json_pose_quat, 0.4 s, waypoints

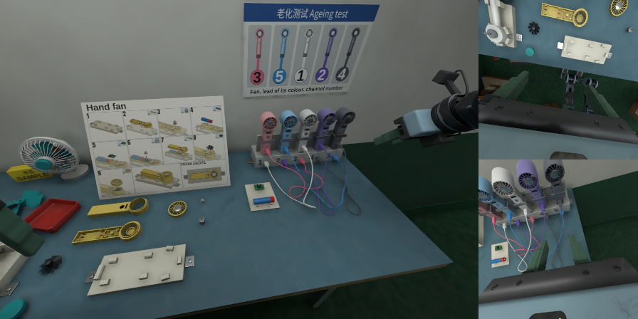R 572 -430 213, 62 2 -78, 5 -100 1, 40. L 356 300 235, 0 0 -100, 0 -100 0, 110. Base. Camera 222 -9 454, 78 -8 -61, -10 -99 0
{"right": {"position": [0.572, -0.430, 0.213], "rotation": [0.005, -0.943, -0.023, -0.331], "gripper": 0.040}, "left": {"position": [0.356, 0.300, 0.235], "rotation": [0.000, 1.000, 0.001, 0.000], "gripper": 0.110}, "base": [0.000, 0.000, 0.000]}

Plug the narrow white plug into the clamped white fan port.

{"done": true}
